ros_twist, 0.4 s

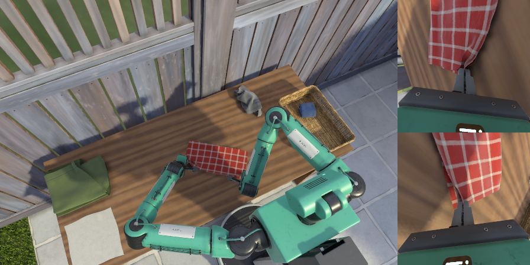R 370 8 822, 49 -28 -83, 64 -53 56, 2. L 583 262 823, 36 -45 -82, -64 52 -57, 2. Base. Camera 75 438 2326, 39 -19 -90, -43 -90 1

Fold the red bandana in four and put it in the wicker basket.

right_twist: {linear: {x: 0.014, y: -0.007, z: 0.045}, angular: {x: 0.08, y: 0.09, z: 0.00}}
right_gripper: {position: 0.000}
left_twist: {linear: {x: 0.018, y: -0.014, z: 0.040}, angular: {x: 0.12, y: 0.05, z: 0.02}}
left_gripper: {position: 0.000}
cmd_vel: {linear: {x: 0.000, y: 0.000}, angular: {z: 0.000}}
